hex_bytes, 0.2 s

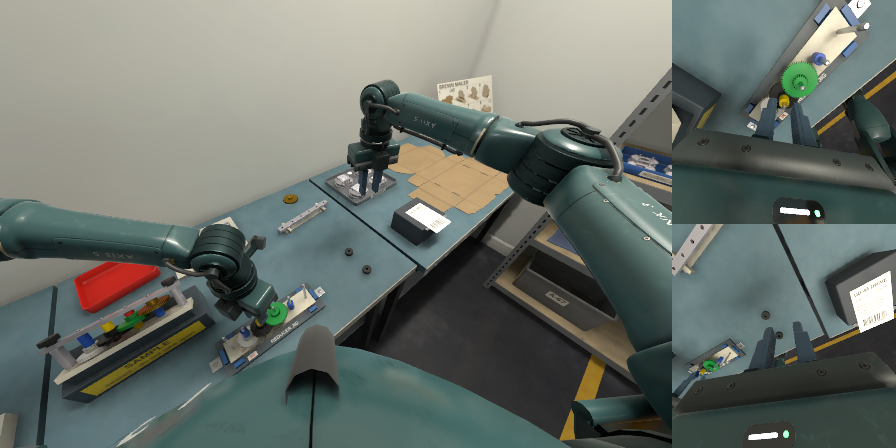R 85 340 480, 0 100 0, 93 0 36, 26. L -165 458 201, 0 100 0, 91 0 -42, 21. Base. Camera 542, 0 70 72, 100 0 0

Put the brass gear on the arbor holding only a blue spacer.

800800800800800800C3B93173F693801808763CF3800800800
